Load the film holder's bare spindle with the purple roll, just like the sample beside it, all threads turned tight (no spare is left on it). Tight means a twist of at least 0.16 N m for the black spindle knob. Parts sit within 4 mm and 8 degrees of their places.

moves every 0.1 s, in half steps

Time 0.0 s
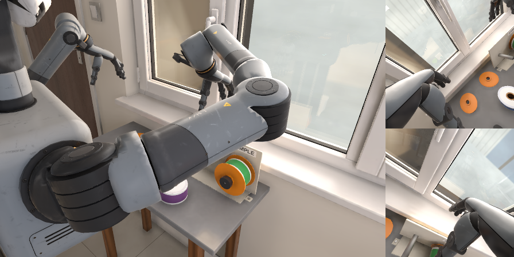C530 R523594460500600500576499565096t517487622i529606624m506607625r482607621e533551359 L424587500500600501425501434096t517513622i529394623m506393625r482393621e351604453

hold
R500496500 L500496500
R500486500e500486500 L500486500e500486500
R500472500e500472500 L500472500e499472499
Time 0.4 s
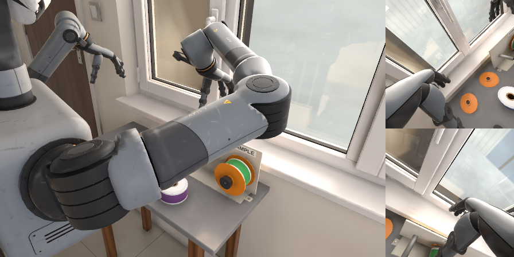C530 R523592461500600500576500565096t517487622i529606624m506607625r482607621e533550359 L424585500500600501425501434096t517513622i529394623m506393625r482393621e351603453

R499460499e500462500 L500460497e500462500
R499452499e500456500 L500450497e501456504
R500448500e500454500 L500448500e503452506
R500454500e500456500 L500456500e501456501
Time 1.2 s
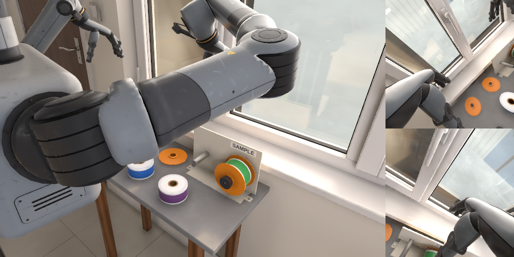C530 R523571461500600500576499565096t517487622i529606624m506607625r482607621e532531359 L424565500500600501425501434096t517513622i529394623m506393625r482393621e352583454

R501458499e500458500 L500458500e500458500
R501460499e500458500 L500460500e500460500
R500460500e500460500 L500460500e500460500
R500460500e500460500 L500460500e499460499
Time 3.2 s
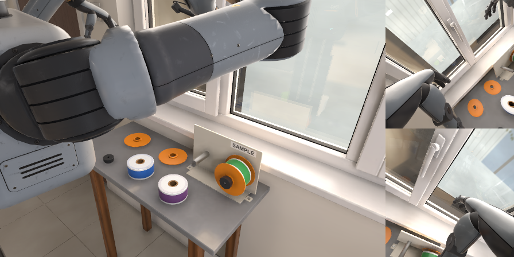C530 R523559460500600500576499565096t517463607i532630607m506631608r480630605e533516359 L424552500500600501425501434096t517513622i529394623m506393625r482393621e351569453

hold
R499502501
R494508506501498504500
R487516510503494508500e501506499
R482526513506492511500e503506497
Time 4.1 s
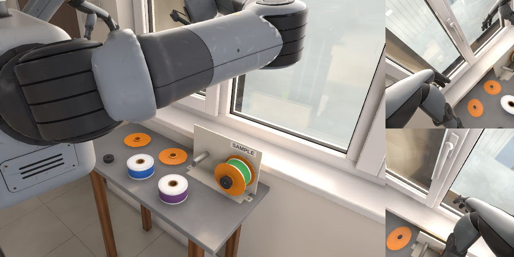C530 R514569467483598507568507573096t517464607i532630607m506631607r480631604e533520360 L424552500500600501425501434096t517513622i529394623m506393625r482393621e351569453

R454548527517490534500e506530497
R451548530520492537500e504534499
R449544532523494539500e503536500 L501500499
R445536533526500545500e501538499 Le501500501
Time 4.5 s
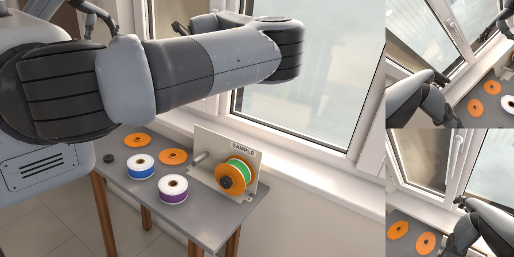C530 R503579474457589518560512579096t517464607i532630607m506631607r480631604e534527360 L424552500500600501425501434096t517513622i529394623m506393625r482393621e351569453

R438518534527508558500e501540499
R427488537529522579500e501542496
R421444537526538607500e501544493
R430402535517548631500e500546494
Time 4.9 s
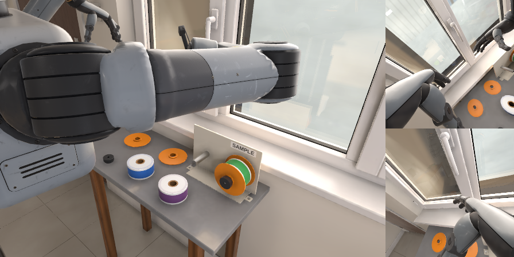C530 R486575483422545543559531574096t517464607i532630607m506631607r480631604e534536360 L424552500500600501425501434096t517513622i529394623m506393625r482393621e351569453

R456378533507552647500e500538492
R490382527497552654500
R524400521489550657500
R551426517484548661500
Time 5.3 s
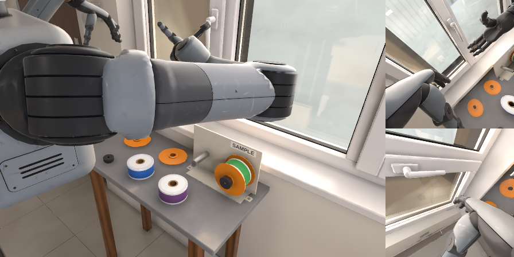C530 R484547490445461573517581556096t517464607i532630607m506631607r480631604e533543359 L424552500500600501425501434096t517513622i529394623m506393625r482393621e351569453

R569458509480548660500
R576496502477546657500e494538492
R574530497474544652500e493538493
R562560488473544647500e491540492
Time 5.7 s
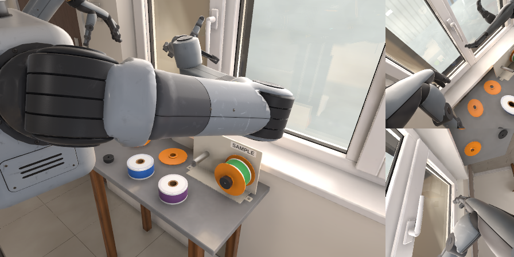C530 R501543492522453586448569551096t517464607i532630607m506631607r480631604e532552357 L424552500500600501425501434096t517513622i529394623m506393625r482393621e351569453

R545582477469546640500e493534490
R525594469467546630500e493528493
R507600462467546619500e491528494
R488600455466546612500e491528494
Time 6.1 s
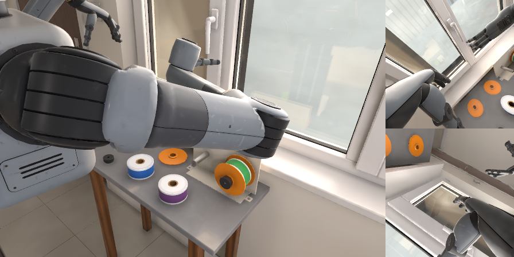C530 R511568485566532568428503569096t517464607i532630607m506631607r480631604e530559355 L424552500500600501425501434096t517513622i529394623m506393625r482393621e351569453

R471594449464544602500e491524494
R463584447464540588500e491522494
R456574445464538577500e493520493
R454562447465536567500e493516496
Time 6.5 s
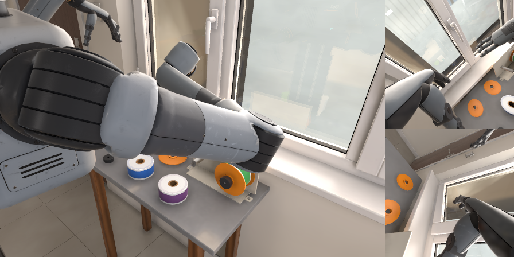C530 R502589472540585534460483590096t517464607i532630607m506631607r480631604e529564353 L424552500500600501425501434096t517513622i529394623m506393625r482393621e351569453

R454550449467532557500e494514497
R457538455469526546500e494512497
R463530461473520536500e496510499
R470522468479516527500e497506497
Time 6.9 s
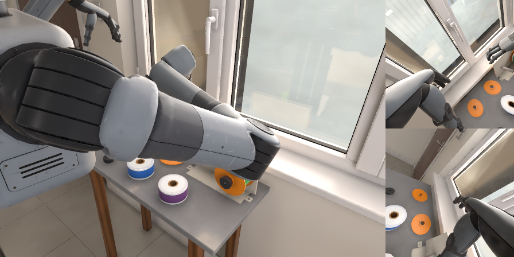C530 R492599461510599508484493599096t517464607i532630607m506631607r480631604e527567353 L424552500500600501425501434096t517513622i529394623m506393625r482393621e351569453

R477514475485512519500e499506496
R486506486490508513500e499502499
R494504494
hold
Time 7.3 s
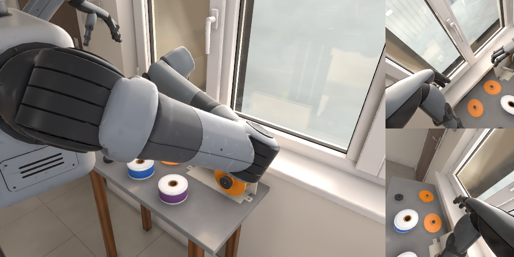C530 R488601457500600500491500600096t517464607i532630607m506631607r480631604e527568352 L424552500500600501425501434096t517513622i529394623m506393625r482393621e351569453

hold
R501500499t500500499i500499501r500499501
R500510494500496500500t500504503i499494505m500495505r501495505
R498526487500492500500
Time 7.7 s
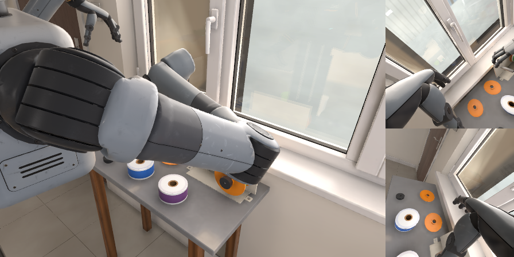C530 R488603456500600500489500599096t517465608i531627609m506629610r480628607e527568351 L424552500500600501425501434096t517513622i529394623m506393625r482393621e351569453

R500548477500486500500t500505504i499494505m500495505r501494505
R498568467500480500500t500503504i499496504m500495504r501495504
R498586459500476500500t500504505m500496503
R497598455500472500500t500505503i500496502r500498501
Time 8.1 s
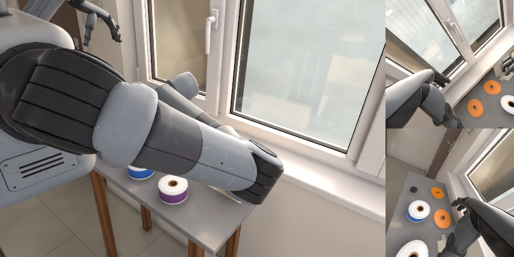C530 R487616450500600500476500597096t517470613i531622614m506623614r480623611e527573344 L424552500500600501425501434096t517513622i529394623m506393625r482393621e351569453

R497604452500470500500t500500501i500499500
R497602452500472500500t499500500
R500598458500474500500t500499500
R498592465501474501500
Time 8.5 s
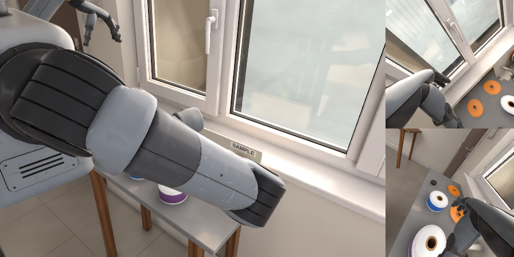C530 R487641439501600500453500588096t517471614i531621614m506622615r480622612e527577336 L424552500500600501425501434096t517513622i529394623m506393625r482393621e351569453

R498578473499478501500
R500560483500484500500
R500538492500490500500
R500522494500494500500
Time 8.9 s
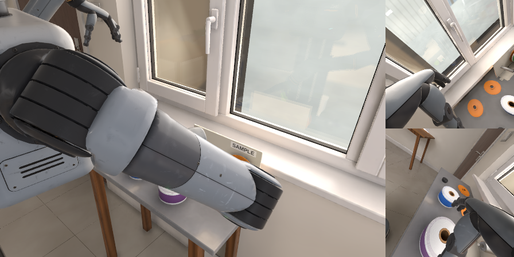C530 R486653436500600500443500582096t517471614i531621614m506622615r480622612e526578336 L424552500500600501425501434096t517513622i529394623m506393625r482393621e351569453

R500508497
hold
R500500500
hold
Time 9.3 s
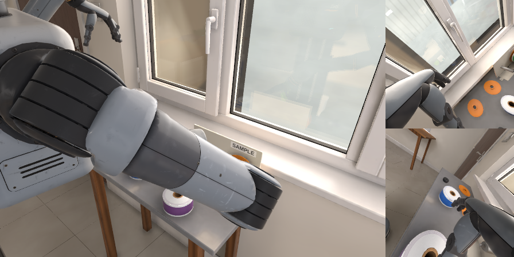C530 R486653436500600500443500582096t517471614i531621614m506622615r480622612e526578336 L424552500500600501425501434096t517513622i529394623m506393625r482393621e351569453

R501500499
R504500493
R507500484e511492489
R512500470
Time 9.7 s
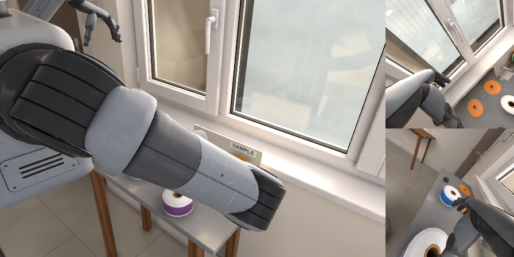C530 R487654433500600500443500582096t517471614i531621614m506622615r480622612e527578335 L424552500500600501425501434096t517513622i529394623m506393625r482393621e351569453

R518500459
R522500455
R521500456
R515500467
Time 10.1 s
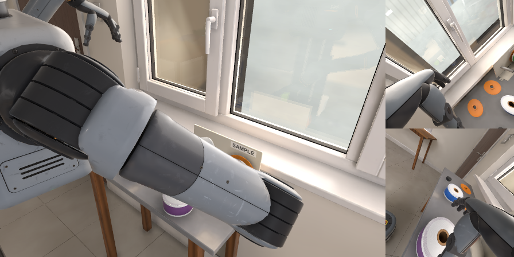C530 R491654425501600500443500582096t517471614i531621614m506622615r480622612e529575326 L424552500500600501425501434096t517513622i529394623m506393625r482393621e351569453

R508502480
R504502490
hold
hold
R500504500t500503501i500497502m500497502r500497502
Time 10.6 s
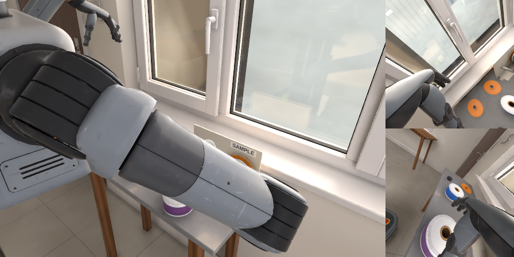C530 R493654422500600500443500582096t517471614i531621614m506622615r480622612e530575323 L424552500500600501425501434096t517513622i529394623m506393625r482393621e351569453

R500510500t500509504i499492506m500491506r501492506
R499520501t500512506i499488508m500488508r501488508
R499526501t500509504i499488507m500488507r501488507
R499528501t500505502i499486506m500487504r501487504
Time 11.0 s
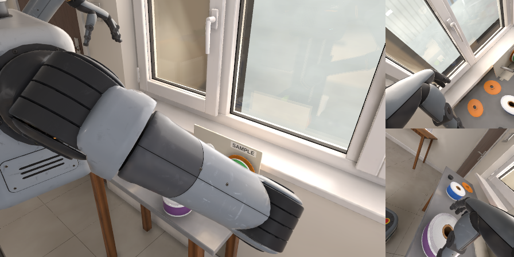C530 R492658422500600500443500582096t517482620i529610622m506611623r482611619e529576324 L424552500500600501425501434096t517513622i529394623m506393625r482393621e351569453

R500526500t500502500i499487503m500487501r501488502
R500520500t500503502m500489501r501490501
R500514500t500505502i500499500m500500501
Rt500503501i500499500m500499500r501494500
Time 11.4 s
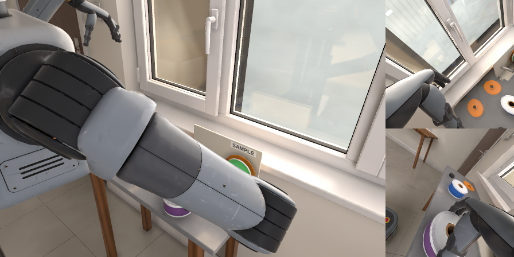C530 R492662422500600500443500582096t517483620i528598625m506601625r483598621e528578325 L424552500500600501425501434096t517513622i529394623m506393625r482393621e351569453

Rt500513503i499492501m500495500
R500502500t500525504i499482502m500488500
Rt500535504i498477502m500485500r500495500
Rr500494500
hold
Rt500533503
Rr500494501
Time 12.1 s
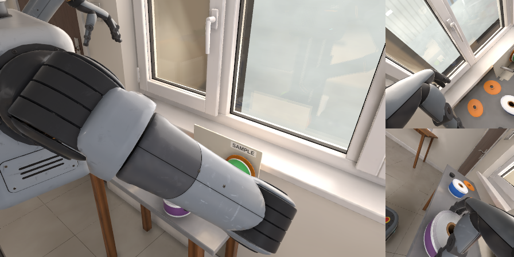C530 R492662422501600500443501582096t517488622i528598625m506601624r483595621e528578325 L424552500500600501425501434096t517513622i529394623m506393625r482393621e351569453

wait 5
Lm500501500
Lm500515500r501508501
Rt500531503i498477502 Lm500547486r503537497
Li500501500m500555466r505562472
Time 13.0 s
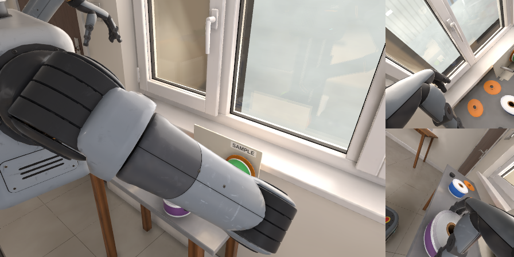C530 R492662422501600499443501582096t517488622i528598625m506601624r483595621e528578325 L424552500500600501425501434086t517513622i529394624m506427618r484418621e351569453

Lm500542454r504555453
Lm500518465r501528452
hold
Lm500502494r500500490
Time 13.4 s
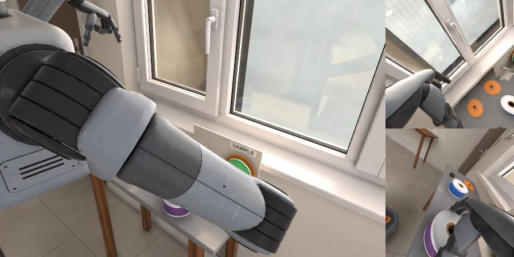C530 R492662422501600500443501582096t517488622i528598625m506601624r483595621e528578325 L424552500500600501425501434071t517513622i529395624m506456576r487460569e351569453

Lr500500496
R500500500 L508500500t500495502i499510502e494490500
R500494500503498497500 L521500498t500489502i498516500e484474502
R503486497506496491500 L538510495i499515498e486470506
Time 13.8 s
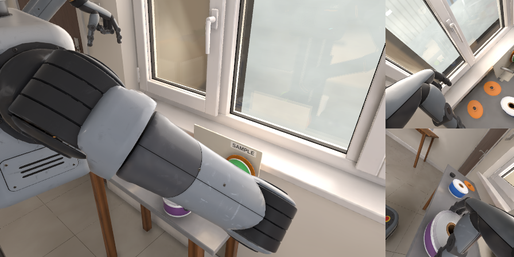C530 R493662422503600500442501581096t517488622i528598625m506602624r483595621e528578325 L427552500500600501425501434057t517505624i528408625m506456575r487460567e350566453

R508474494510494484500 L558526492500502500500t500490500i499511492e497478511
R513470490515490476500 L572548489t500491496i499511486
R518466487520484466500 L579572488500502500500t500489491i500504493
R521470484522482460500 L579592488501504499500t500488485i500504493e517522503
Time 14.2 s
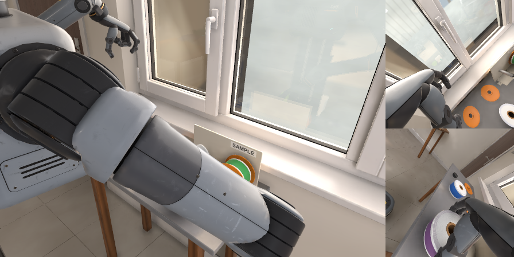C530 R497655420523596513435505576096t517488622i528598625m506602624r483595621e528577318 L443564498499600500423500436037t517492618i527419613m506456575r487460566e351563456

R524474481525482457500 L572606489t500491495i500502500e520534497
R525480480524480456500 L565614488500502497500t500490501i499511495m500500498r500499498e514530494
R528482480524480456500t499530503i498476502 L558616490500504497500t500500498i500500498m500499500r500499500e515528493
R531486480525482457500 L554618491t500498498i500501500m500499500
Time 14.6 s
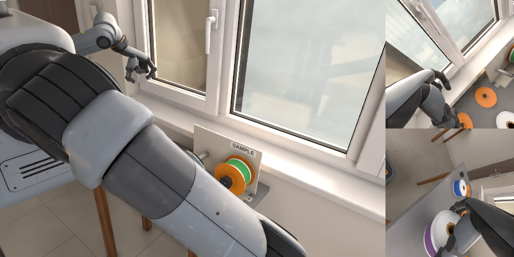C530 R504651416549580534428515568096t517488622i528598625m506602624r483595621e525579307 L457589496500600500422500438027t517484613i527425609m506456574r487459566e355568456

R532488481525482455500 L554622491501502499500t500503494i500495500m500500501
R532488481525482455500 L551624491501502499500
R534488480525482455500 L549622493501504499500
R534490480525482455500 L547624493
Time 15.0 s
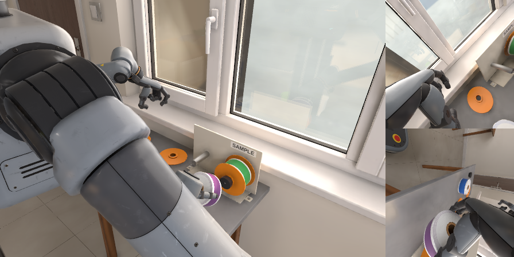C530 R511647413565553554426528561096t517488622i528599625m506602624r483595621e517582295 L468616495500600500421500439030t517486609i527422609m506456575r487459566e361577454

R534488483526480456500 L544624493501504499500
R532486484525480457500 L542624491
R534486486525482457500 L538622493501502499500
R535488484522484457500 L537616494500502497500
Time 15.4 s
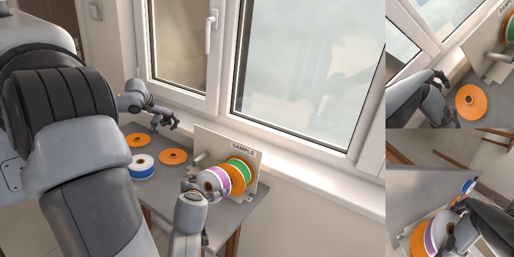C530 R518644411568524570428539557096t517488622i528599625m506602624r483595621e496591283 L476639493499600500420500441030t517486609i527422609m506456575r487459566e371588449

R538492476517488463500t499529503i498476502 L531610494
R534488480515492470500 L527596496501502499500
R527486487511494480500 L520578497
R517490494507498490500 L514556497500502500500
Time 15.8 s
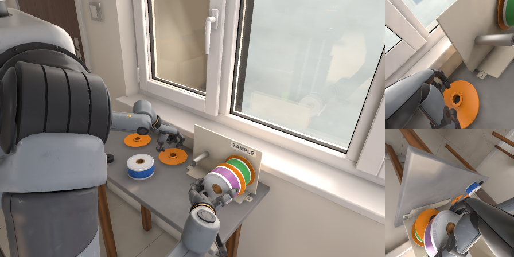C530 R525641406564502577433549555096t517488622i528599625m506602624r483595621e470599285 L482662493500600500419500442030t517486609i527422609m506456575r487459566e380594445

R508494497504500496500 L507534496500502500500
L503516500
R499496501
L500500500
